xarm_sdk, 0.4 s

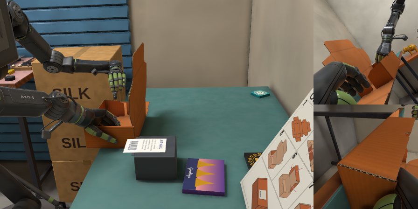R 515 -145 809, 75 -10 -65, 0 99 -16, 4, tips 12 35 124, 21 55 125, 3 53 125, -12 51 121, -27 53 109. L 432 262 821, 18 -72 -68, -16 66 -74, 48, tips 15 -15 125, 22 -78 125, 4 -78 125, -12 -79 122, -27 -81 110. Base. Camera 759 -1042 1297, -10 92 -38, 99 9 -5
right.set_servo_cartesian([514.6, -145.0, 809.2, -166.1, 48.0, -169.5])
right.set_gripper_position(36)
right.move_thumb(11.6, 34.8, 123.9)
right.move_index(21.2, 54.7, 125.1)
right.move_middle(3.4, 52.9, 124.9)
right.move_ring(-11.8, 51.1, 120.9)
right.move_little(-27.5, 52.7, 108.8)
left.set_servo_cartesian([431.6, 262.4, 821.5, -132.5, 0.1, -166.1])
left.set_gripper_position(426)
left.move_thumb(14.9, -15.0, 124.6)
left.move_index(21.6, -78.0, 124.8)
left.move_middle(4.3, -78.1, 125.3)
left.move_ring(-12.3, -78.8, 121.9)
left.move_little(-27.3, -81.0, 109.6)
base.move(0.0, 0.0, 0.0)

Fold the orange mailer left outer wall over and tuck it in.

right.set_servo_cartesian([513.0, -147.8, 796.6, -165.7, 47.9, -169.0])
right.set_gripper_position(0)
right.move_thumb(18.7, 65.2, 110.6)
right.move_index(20.1, 41.6, 118.8)
right.move_middle(4.2, 46.2, 120.9)
right.move_ring(-11.9, 47.9, 119.4)
right.move_little(-27.3, 53.4, 108.8)
left.set_servo_cartesian([447.2, 236.3, 792.4, -125.8, -0.2, -161.6])
left.move_thumb(15.0, -14.8, 124.6)
left.move_ring(-12.3, -79.4, 121.9)
base.move(-0.1, 0.0, 0.0)
